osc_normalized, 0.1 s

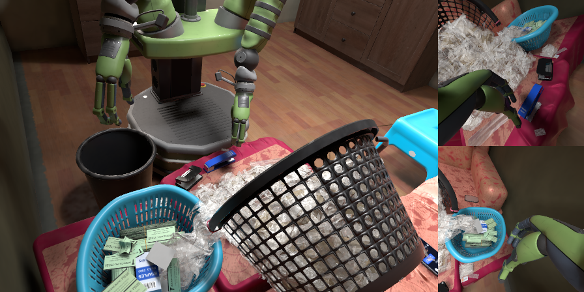R 610 -479 761, -5 5 -100, 72 -69 -8, 62, tips 15 2 145, 23 79 144, 6 79 144. L 553 -113 524, -6 3 -100, -89 45 6, 34, tips 15 -16 147, 23 -66 144, 6 -66 143. Camera 1186 -609 1150, -63 43 -64, 50 86 10

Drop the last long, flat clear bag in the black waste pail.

[0.000, 0.000, 0.000, 0.000, 0.000, 0.000, -0.04, 0.000, 0.000, 0.000, 0.000, 0.000, 0.000, 0.000, 0.000, 0.000, 0.073, 0.122, 0.008, 0.003, 0.001, 0.062, 0.42, 0.000, 0.000, 0.000, 0.000, 0.000, 0.000, 0.000, 0.000, 0.000]
